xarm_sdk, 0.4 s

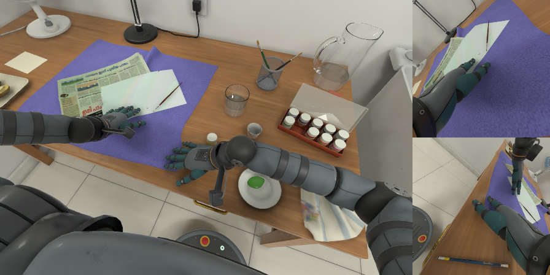R 302 105 744, 2 -7 -100, 5 100 -7, 49, tips 69 88 87, 35 146 93, 5 157 97, -23 148 93, -49 124 82. L 353 391 736, 0 3 -100, -97 -25 0, 49, tips 69 -88 87, 35 -146 93, 5 -157 97, -23 -148 93, -49 -124 82. Camera 118 23 1281, 50 17 -85, 32 -95 0
right.set_servo_cartesian([301.7, 104.8, 743.8, -176.2, 1.6, 177.5])
right.set_gripper_position(434)
right.move_thumb(68.5, 87.7, 86.8)
right.move_index(34.6, 146.0, 93.3)
right.move_middle(5.5, 157.5, 97.2)
right.move_ring(-22.9, 147.8, 93.1)
right.move_little(-49.1, 123.9, 81.7)
left.set_servo_cartesian([353.2, 390.7, 735.9, -179.7, 1.5, -75.5])
left.set_gripper_position(434)
left.move_thumb(68.8, -87.8, 86.9)
left.move_index(34.5, -146.3, 92.9)
left.move_middle(4.9, -157.1, 97.2)
left.move_ring(-22.9, -147.9, 93.4)
left.move_little(-49.1, -124.2, 81.6)

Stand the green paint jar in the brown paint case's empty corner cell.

right.set_servo_cartesian([300.3, 104.5, 741.1, -175.2, 1.4, 177.8])
right.set_gripper_position(411)
right.move_thumb(68.3, 87.8, 86.9)
right.move_index(34.2, 145.3, 94.0)
right.move_middle(8.5, 151.4, 104.3)
right.move_little(-48.9, 123.6, 81.8)
left.set_servo_cartesian([367.3, 395.6, 752.5, -180.8, 1.7, -70.6])
left.set_gripper_position(411)
left.move_thumb(68.2, -87.7, 86.9)
left.move_index(34.5, -146.5, 92.9)
left.move_middle(1.5, -153.2, 102.7)
left.move_ring(-22.9, -147.6, 93.4)
left.move_little(-49.2, -124.3, 81.7)
